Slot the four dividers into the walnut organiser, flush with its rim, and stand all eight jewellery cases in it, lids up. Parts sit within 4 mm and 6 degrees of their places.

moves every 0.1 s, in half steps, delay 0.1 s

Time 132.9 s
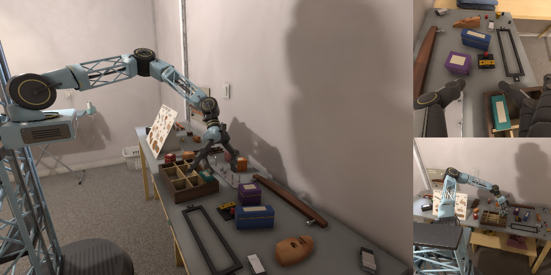C518 R514588425515574435404495472078t500449676i530624657m500550678r470624657e416486527

R577506460488510491500e544576469
R568504464490510492500e534590477
R556506471489508493500e527588479
R544506479491506494500e521566480
R533504483493506496500
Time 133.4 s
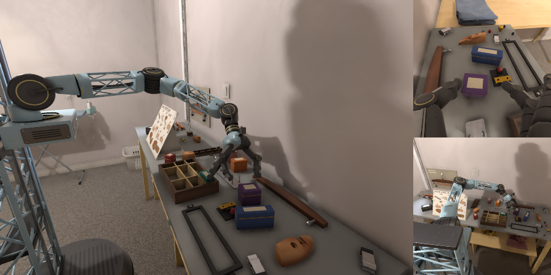C518 R531590417513567427402499482085t500445676i530624657m500553678r470624657e426507520

R519502488495504497500
R512502492497502497500
hold
hold
hold
R502512500
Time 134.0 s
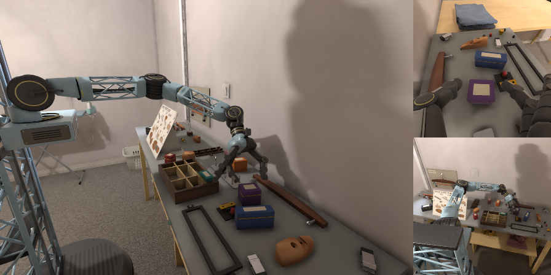C518 R534590415512564424401500485085t500445676i530624657m500553678r470624657e427512517

R504528499
R503538497e501540496
R501540496t500501500m500499500e498554500
R500536498t500505500m500495500e498540498
R500528498
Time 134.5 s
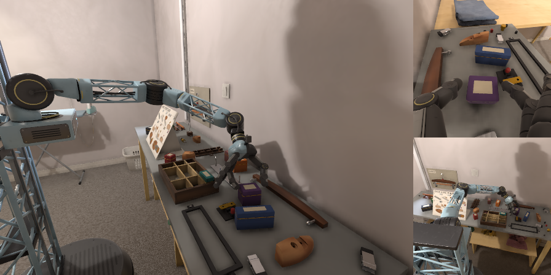C518 R535599414512564424401500485083t500446676i530624657m500552678r470624657e428521516

R500510498t500505500m500495500
R498506500t500505500m500495500
Rt500505500m500495500
Rt500502499
Rt500506499i500496503m500490498r500498502
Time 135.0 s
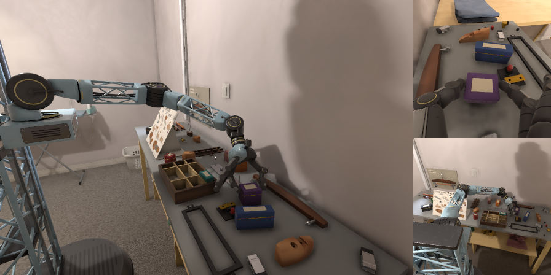C518 R535601414512564424401500484070t500452676i530624657m500545678r470624657e428522516

R500498500t500510498i500493506m500484497r500494505
R500494500t500512499i500492506m500482497r500491508
R500488500t500510499i500492506m500486498r500492507
R500478500i500492506m500487498r500492506
R500472500t500507499i500492505m500490499r500492505
R500470500t500506499i500492505m500492499
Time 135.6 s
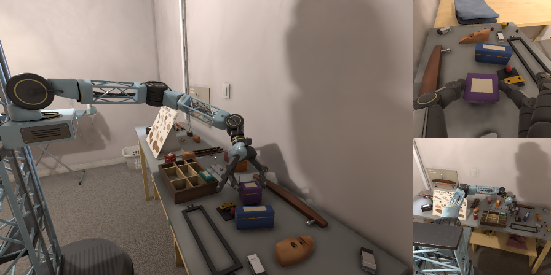C518 R535598414512564425401500484067t500453676i530612667m500544678r470611668e428519517

R500474500t500505500i500492505m500493500r500501499
R500484500i500494504m500494499r500506496
Rt500504500r500508494
Ri500499500m500493499
Ri500501499r500507495
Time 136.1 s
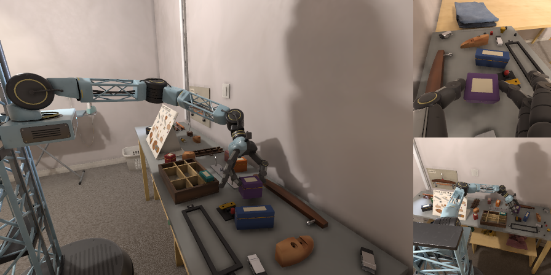C518 R535593414512565425401500484068t500453676i530602673m500545678r470607671e428517517

R498496500t500506499i500501500m500492499r500506496
R494486501500494500500i500499501r500505497
R489476502500486500500
R485468503500478500500t500505500i500498501
R481466502502476500500
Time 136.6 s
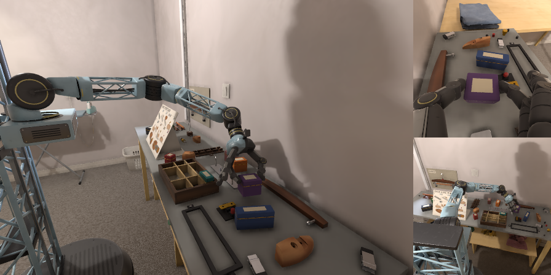C518 R533589414519565426403500475068t500454676i530602673m500545678r470611668e424511521

R479466501502476500500
R477470503502474500500i500501499
R474474505502472500500m500493499r500501499e477418513
R471474502502474502500t500504499i500502499
R471476500502474502500
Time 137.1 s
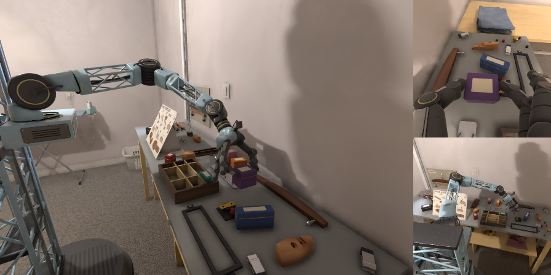C518 R527581415536566434412500452068t500453676i530603672m500545678r470612667e418489525

R471480502502474500500i500502499r500498501
R469486501502474500500
R469488503502476502500t500506499i500499501m500491499r500496503
R469488501503476503500i500497502r500494503
R467490501503474503500i500495502r500495503
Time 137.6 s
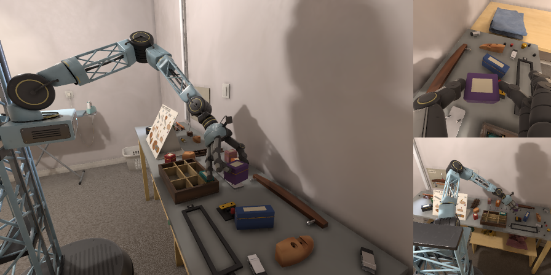C518 R519577416550567445426499432068t500454676i530603672m500544678r470608670e416458512

R461492501503472503500i500497501e496390401
R458494505503470503500t500505500i500498501m500492499r500496502e494406400
R456496506503468503500e492416400
R448498505503464503500i500501500e491422393
R439500505503458503500e489426383
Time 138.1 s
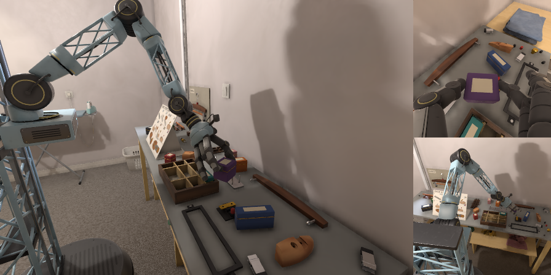C518 R508576418562569462449499414068t500453676i530600674m500544678r470602673e414434487

R433502506503454503500e489434377
R431504505503452505500i500501499r500501500e488446379
R429506507503450507500m500493499r500501499e487456382
R427508506503448507500i500502499r500501499e490468389
R425508506503446505500i500502499r500501499e494478400
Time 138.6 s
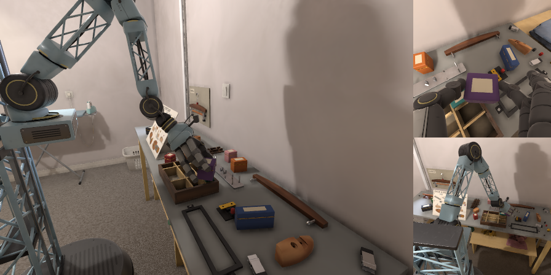C518 R490577421570571493492498400068t500453676i530602673m500545678r470602673e411421459

R427510506503446505500
R431512505503450505500
R440512503501456504500
R449512501501462504500
R461512500501472504500e501502451
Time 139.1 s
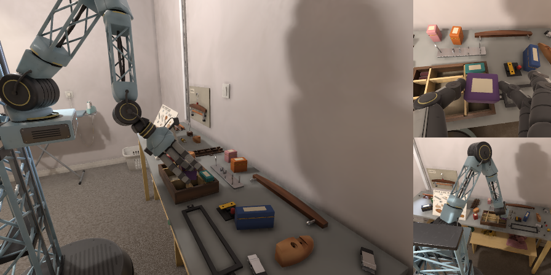C518 R473579424565573523534499406068t500454676i530603672m500545678r470603672e410419441

R474510496499482504500e500502463
R486506497500488502500e500502482
R494502499
hold
hold
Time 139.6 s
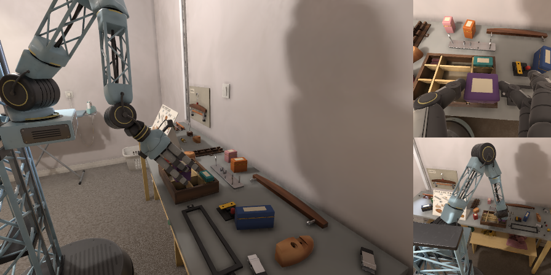C518 R469580424561573529543500410068t500454676i530603672m500545678r470603672e410419436

hold
hold
R500506498500498502500
R501512496
R503520497498500502500
R500526500
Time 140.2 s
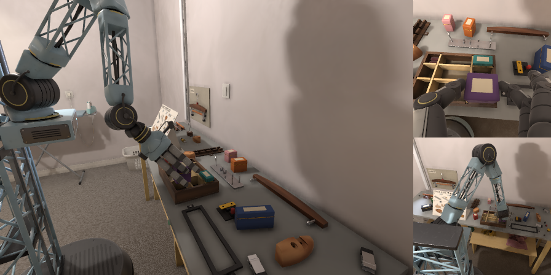C518 R469583423560574529544500410068t500454676i530603672m500545678r470603672e412421436

R500526502
R500520500
R502512500
R503506503
R502508502503500497500
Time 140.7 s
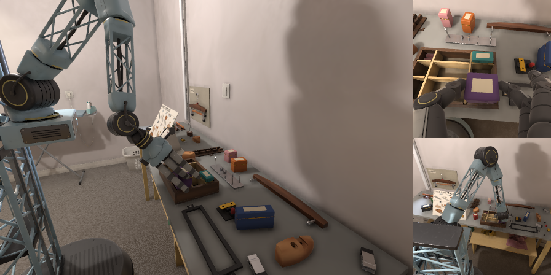C518 R470587423560574529544499410068t500454676i530603672m500545678r470603672e416425436

R496514499504500493500
R491524496507500487500
R489530495507500485500
R491534496507500489500
R495532497504500493500
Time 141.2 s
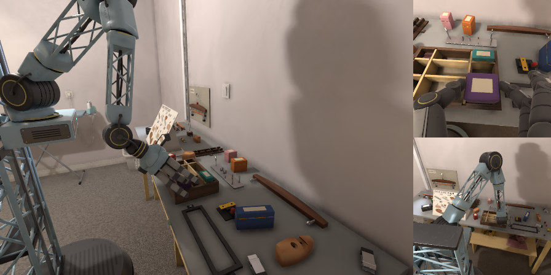C518 R468594423567567532544500410068t500454676i530603672m500545678r470603672e424435430

R498526498e526536495
R500518500
R500510502
hold
hold
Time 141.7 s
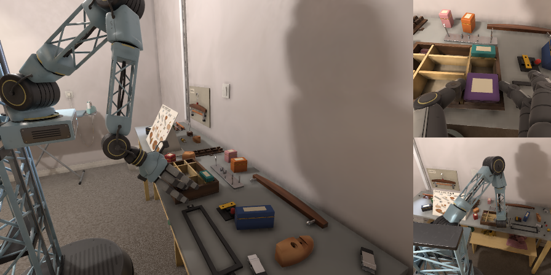C518 R468598423568565533544499410068t500454676i530603672m500545678r470603672e428441429

Rt500504500m500494500
R498500500t500501500m500498500
Rt500499500m500501500
R500498500
Rt500499500m500501500
Rt500499500m500501500
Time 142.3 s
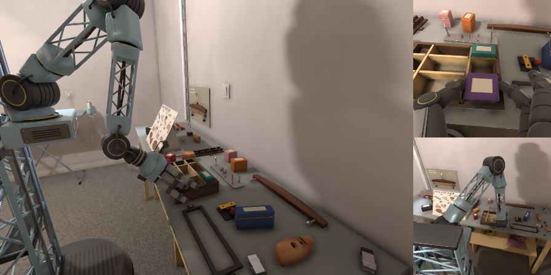C518 R468598423568566533544499410071t500452676i530603672m500546678r470603672e428440429

Rt500497500m500503500
Rt500497500m500503500
R500496500i500504498m500502500r500504498
R500482500i500512492r500513492
R500468500500502500500t500498500i500516489m500501500r500515490
R503456505500508502500t500495500i500514490m500505500r500514490
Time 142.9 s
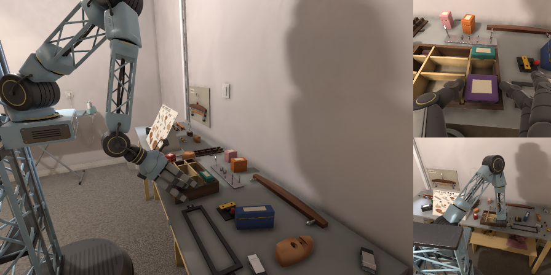C518 R468594423568566532543499410076t500449676i530614666m500549678r470614666e425437430

R511454513499514504500i500510492r500510492
R529464527497526503500r500506495
R541478538497536505500i500503497
R553488549498540508500r500502498e480476598
R558494552499544506500e482486607
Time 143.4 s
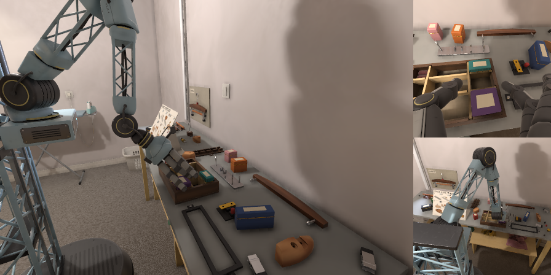C518 R476586430571569514519500402085t500445676i530624657m500553678r470624658e417426446

R558498552497544505500e484494609
R555500549499542506500i500501500e485500605
R553500549499538506500
R549502546499536506500
R548502543499536504500
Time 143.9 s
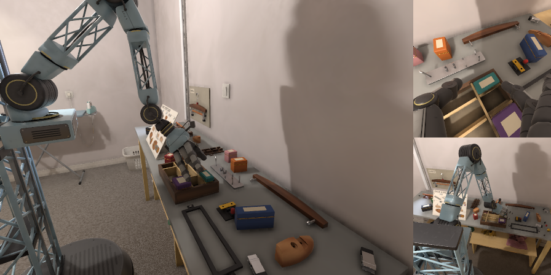C518 R490586442567573488483500401085t500445676i530625657m500553678r470624657e413426471

R543502538499532504500
R540502533499528504500
R538502531500528502500
R538504533500528502500
R538504533500526502500
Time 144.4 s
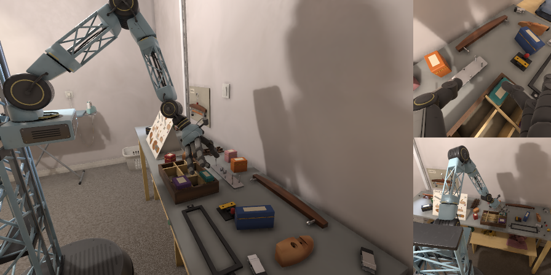C518 R501587451559576472457500410085t500445676i530625657m500553678r470625657e409434496

R536502531500526502500
R536502531500526502500
R537502535500526502500
R538500533500526502500
R538500531500526502500e471616600
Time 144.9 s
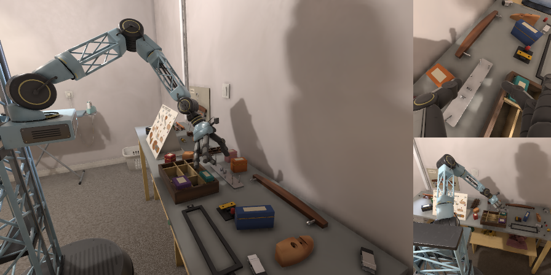C518 R510587459549578460436500423085t500445676i530625657m500553678r470625657e401456528

R540502532500528502500e481614578
R541502530502528502500e491614559
R542504532502528500500e499604541
R542504534502528500500e511596523
R547504537502532502500e525592506
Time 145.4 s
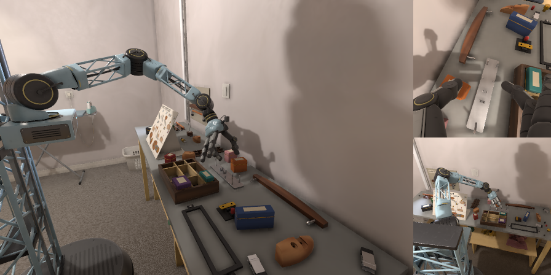C518 R521588468535579450418500443085t500445676i530625657m500553678r470625657e399485542

R556506541503538503500
R556508541504538501500
R548506533504532501500
R534504524504522501500
R521502515504514499500
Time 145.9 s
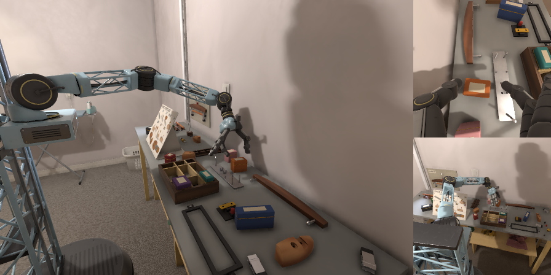C518 R533590478517581444405499470085t500445676i530625657m500553678r470625657e411503535

R511502507502506498500
hold
R500500500500500500500
hold
hold
R500510498
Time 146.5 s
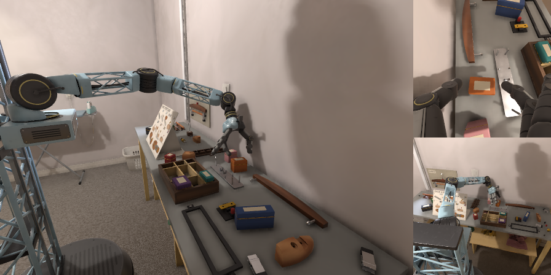C518 R534590479515582444404500473085t500445676i530625657m500553678r470625657e413504534

R500524498
R498536498
R498538500t500501500m500498500
R498532500t500505500m500495500
R500524500m500495500
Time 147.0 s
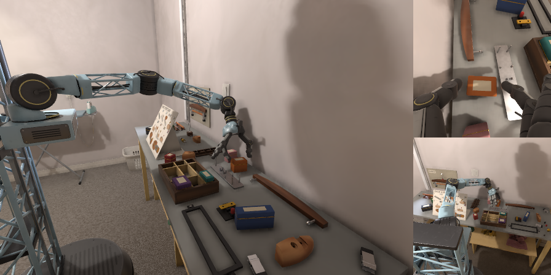C518 R534598479515582444404500473084t500445676i530625657m500553678r470625657e414509533

R500514500t500505500m500495500
Rt500505500m500495500
Rt500505500m500495500
Rt500502500m500497500
Rt500506499i500497503m500491499r500496503
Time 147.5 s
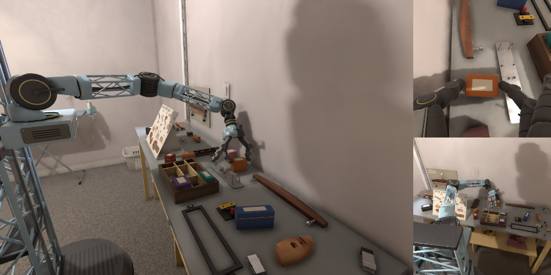C518 R534600479515582444404500473070t500452676i530625657m500545678r470625657e414510533

Rt500510499i500493506m500484498r500494505
R500494500t500512498i500493506m500482497r500492506
R500488500t500510499i500492506m500485498r500492506
R500478500i500492506m500487498r500492506
R500472500t500507499i500492506m500490499r500492505
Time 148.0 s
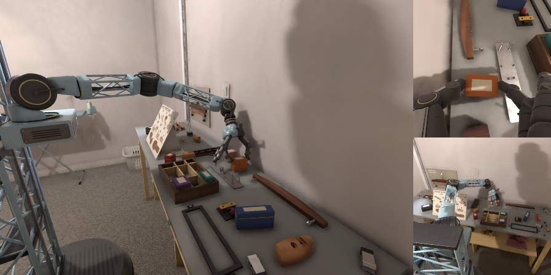C518 R534598479515582444404500473067t500453676i530614665m500543678r470614665e414508533

R500470500t500505499i500492505m500493499r500492505
R498474500m500494499r500493504
R498484500t500504500i500498501r500497503
Ri500498501r500498502
Rt500505500m500492499
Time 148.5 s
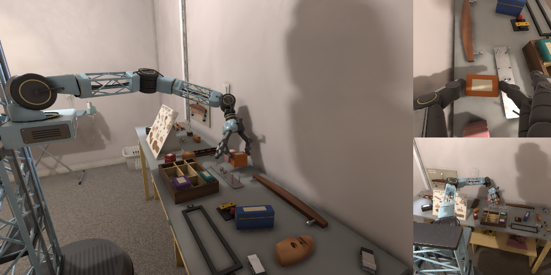C518 R534592479515582445404500473068t500453676i530607670m500544678r470606670e413505534

Rt500506499i500497502m500491499r500497502
R500498498i500496502r500496502
R497488495502494500500i500496502r500495502
R494478492502486500500
R490468492502482500500m500492499r500499501e473462519
R488468489500480500500t500505500r500501500
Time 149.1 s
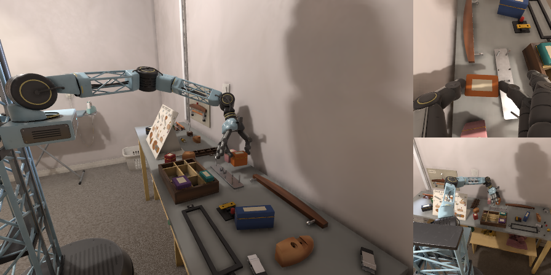C518 R533590478519582446406500467068t500453676i530602673m500544678r470600673e410499536

R487466487500478500500i500501500r500502499
R484466482502474502500i500501499
R477462476503468503500
R468464470503462503500e469408499
R462468467502460502500e471410493
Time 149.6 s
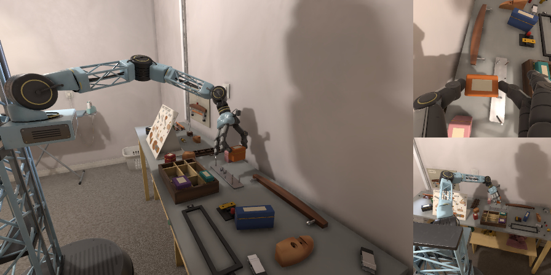C518 R529580473531583454417500444068t500453676i530602672m500544678r470602672e403480537

R460476467502460502500e477412485
R463484465502464502500e486412470
R463490463502466502500e495412458
R463496465502468502500e502410443
R464498467502470502500e507408430
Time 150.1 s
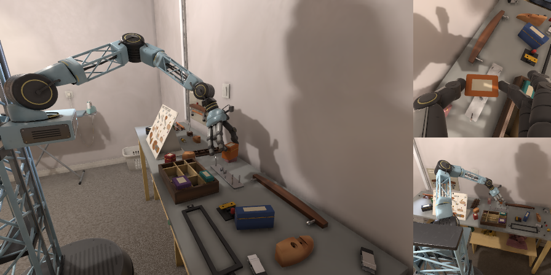C518 R519576464544584469442500419068t500453676i530602672m500544678r470602672e400455528

R468498470502474502500e510418426
R471500473501478504500e514426421
R473502475501480504500e517426407
R475500474502480502500e517426395
R477498476502480502500e514432390
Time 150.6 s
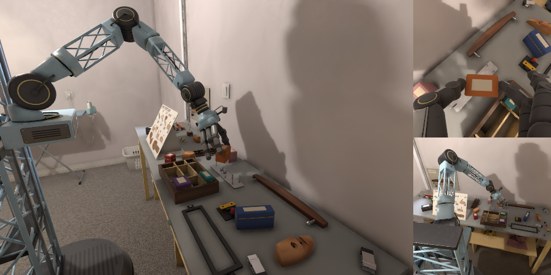C518 R511576457548585479461499408068t500453676i530602672m500544678r470602672e404434504

R478498481502482502500e512446402
R480500481502484502500e508460418
R479500483502484502500e504478456
R479502483502484502500e497496497
R481500485502484502500e496506518
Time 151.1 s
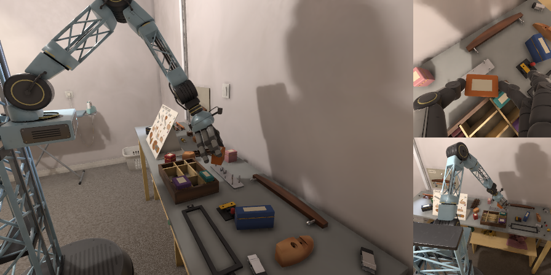C518 R506575452549586487474499403068t500453676i530602672m500544678r470602672e405425487

R481502483500486502500
R479500477500482500500
R463500463502468502500e503504503
R450498450501456504500i500501500r500501499
R443500444501452504500
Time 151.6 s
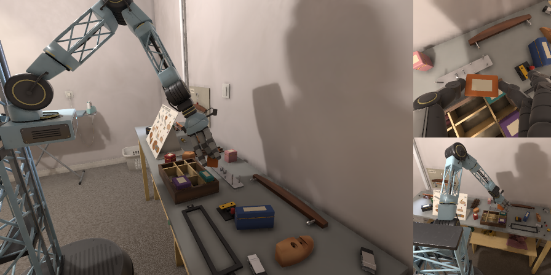C518 R498576445549587499498500400068t500453676i530603672m500544678r470602672e406426489

R445504445502454502500
R453508453500458502500
R462512461499464504500
R470512469499472504500
R479512477502480502500e520512482
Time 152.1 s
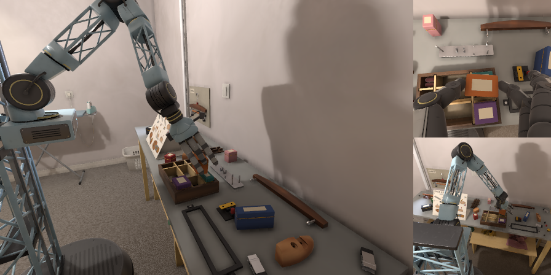C518 R486577432544588516536499407068t500453676i530604672m500544678r470603671e411427478

R489508487502488502500
R495504495
hold
R498500500500500500500
hold
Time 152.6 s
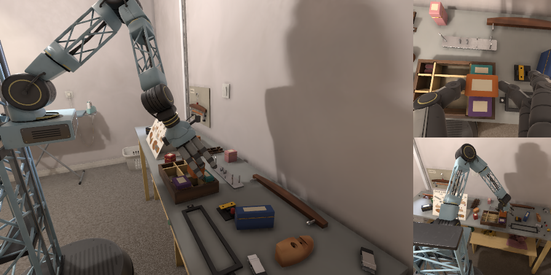C518 R483579430542588520543500410068t500453676i530604672m500544678r470603671e414428477

hold
R498508502498500500500
R498516502498498498500
R500524502
R500528500
